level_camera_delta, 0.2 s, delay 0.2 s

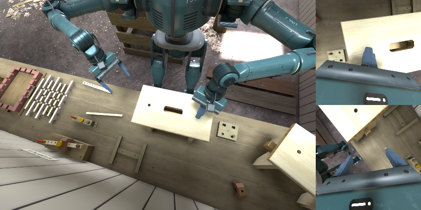R -229 555 319, 32 90 -28, -66 0 -75, 97. L 116 596 165, -27 89 -37, -80 0 60, 0. Base. Camera 826, -9 94 34, 100 9 0

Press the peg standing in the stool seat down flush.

R500500498500500500500 L535480493501497500501 B500500500
